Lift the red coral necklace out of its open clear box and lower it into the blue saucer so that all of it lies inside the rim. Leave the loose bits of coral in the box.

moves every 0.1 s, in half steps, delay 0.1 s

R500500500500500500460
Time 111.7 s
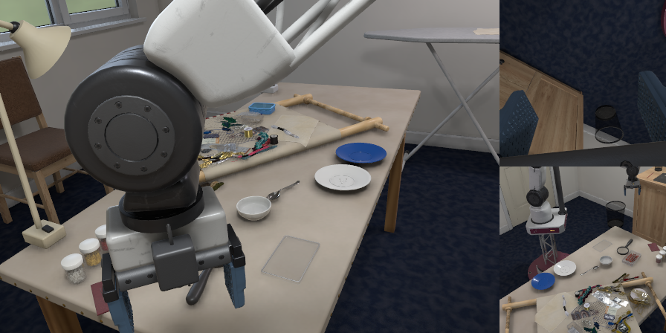C526 R484577320500600500595500532094e616443328

R498502508500502500460
R493508523500506500460
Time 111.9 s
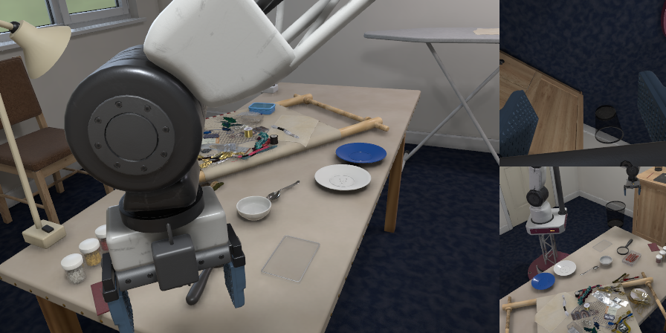C526 R484577321500600500595500531089e616443328

R484514544500510500461
R477520567500514500500
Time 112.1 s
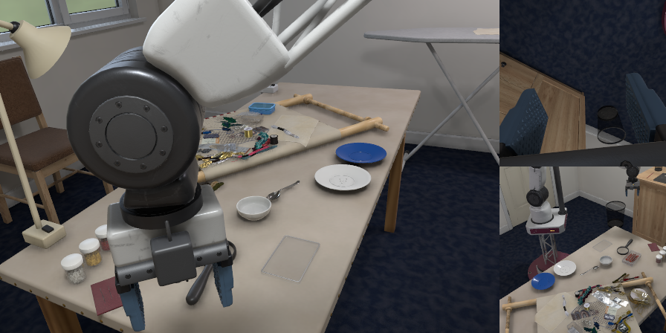C526 R483578325500600500596500528060e614444329

R470524584500516500500
R467528593500516500500
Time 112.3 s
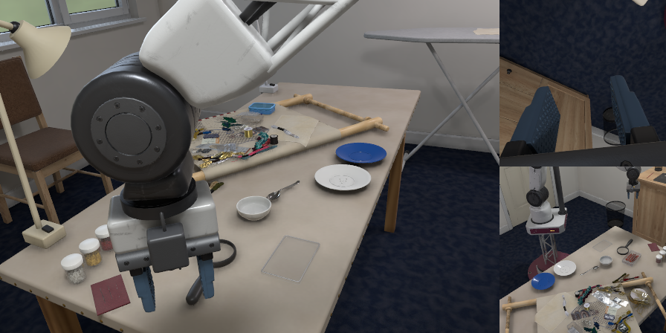C526 R480581334500600500597500522050e611445332

R468532596500516500500
R467530598500516500500
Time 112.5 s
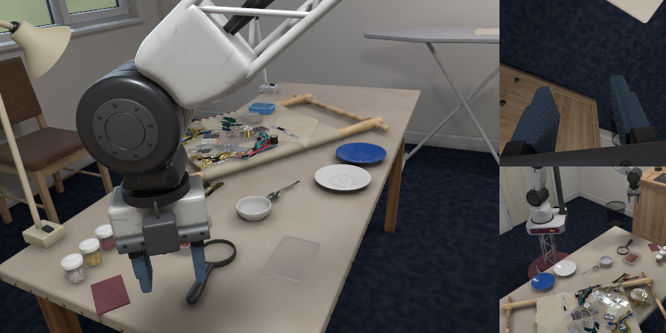C526 R476584344500600500599500517050e607448336

R465530599502518501500
R467530598502518501500
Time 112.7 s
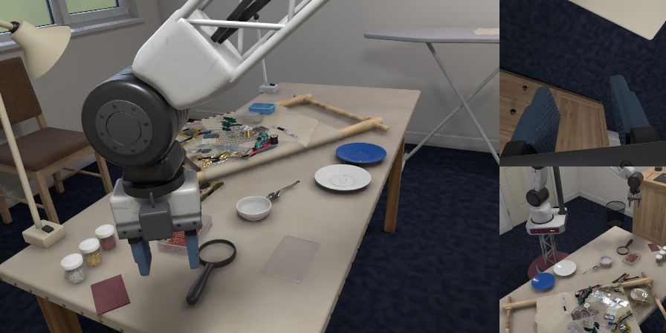C526 R473587354500600500599500510050e602450340

R466530595500516500500
R468530596500516500500
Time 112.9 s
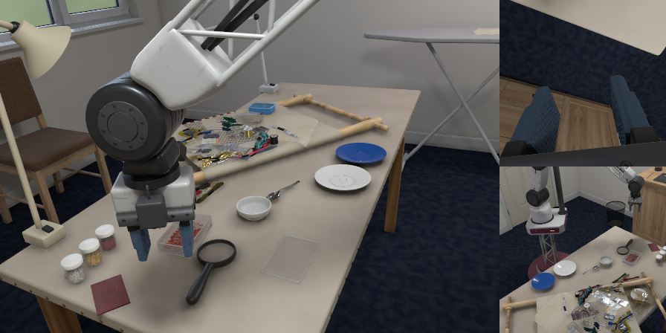C526 R468591367500600499600500503050e598453345

R467530598502516501500
R467530598502516501500
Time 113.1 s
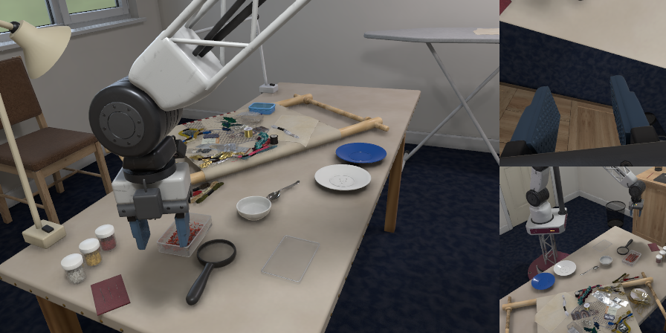C526 R466593374500600500600500498050e594456349

R466532597500516500500
R466532597500518500500
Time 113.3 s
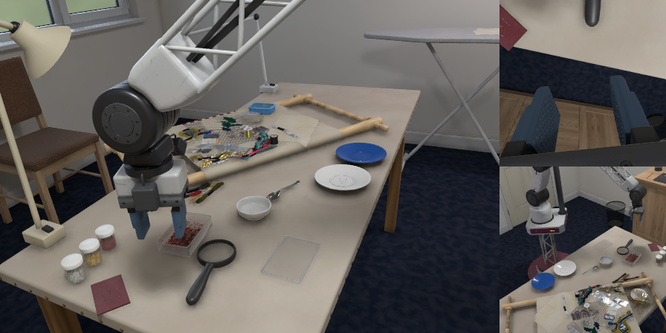C526 R462596385500600500600500493050e590460354

R466534595500518500500
R466534595502516501500
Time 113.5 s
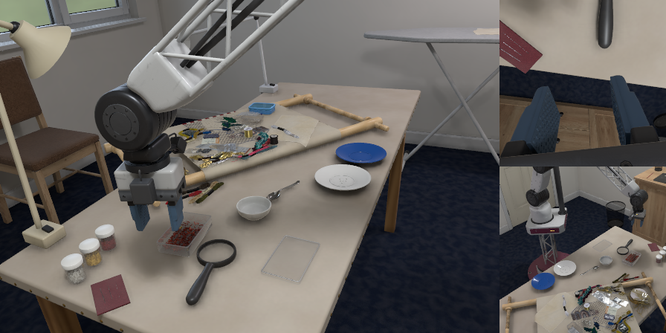C526 R459600394501600499599499486050e585465360

R468538596502516501500
R468544592502516501500
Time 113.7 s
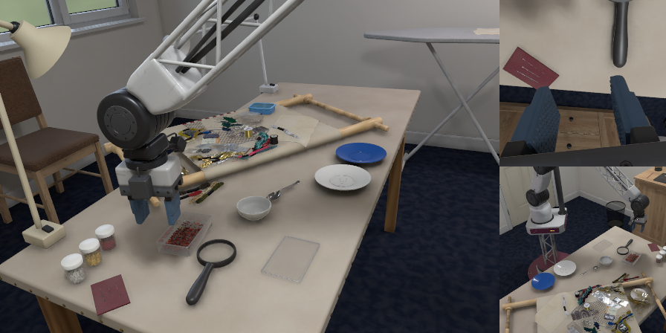C526 R455605407500600500598500479050e581469365

R471544586500516500500
R472540576500516500500
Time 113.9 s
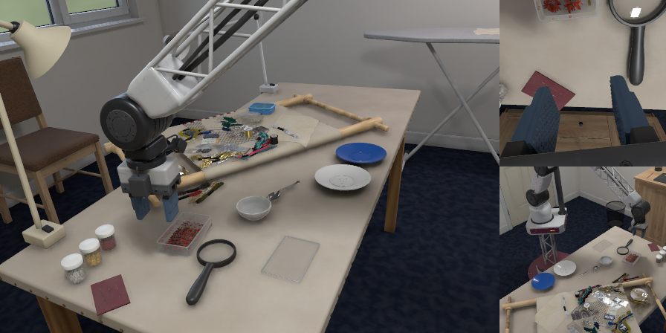C526 R453608414501600500597499475050e577474370

R479532561502514501500
R485524542502512501500
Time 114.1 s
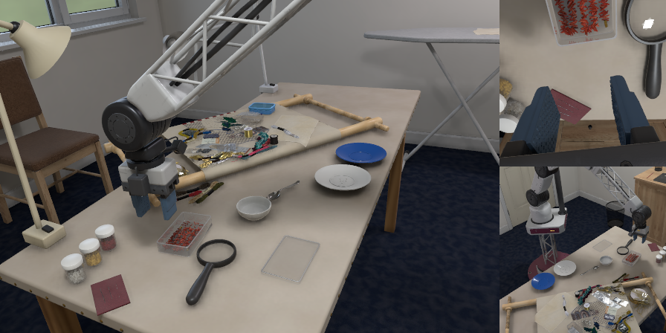C526 R450612420501600500595499469050e574478374

R492512525
R497506510
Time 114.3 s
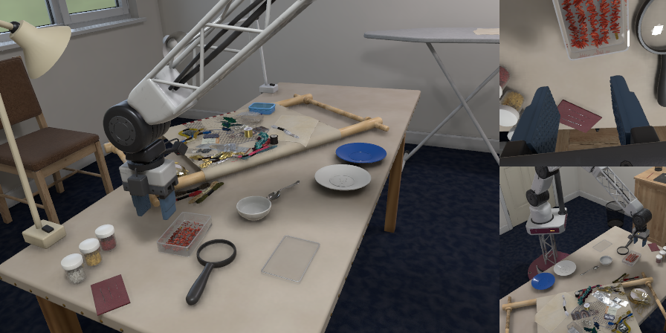C526 R449614424500600500594500466050e572480376

hold
hold
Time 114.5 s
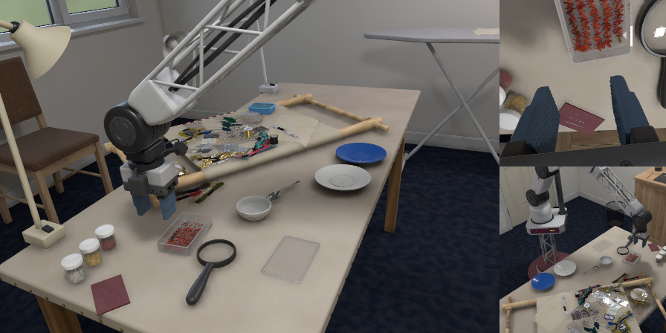C526 R449614424500600500594500467050e572480376

R508510506
R519522516
R530540529
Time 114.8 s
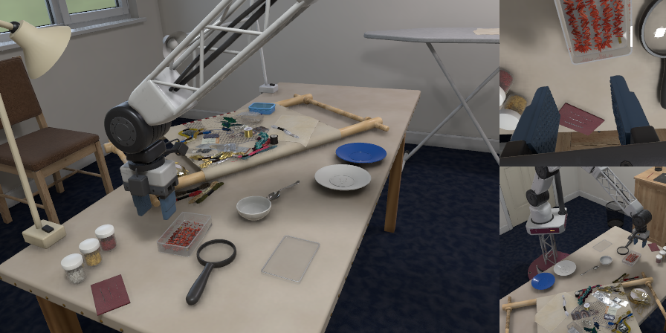C526 R450615425500600500594500467050e573481377

R536548534500498500500
R536556534
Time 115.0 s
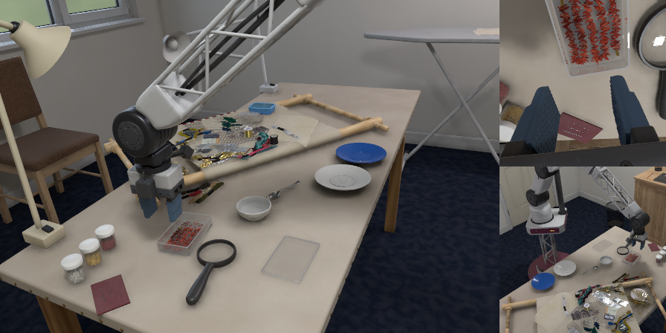C526 R454619428500600500594500467050e573482379

R527556530500498500500
R516556517
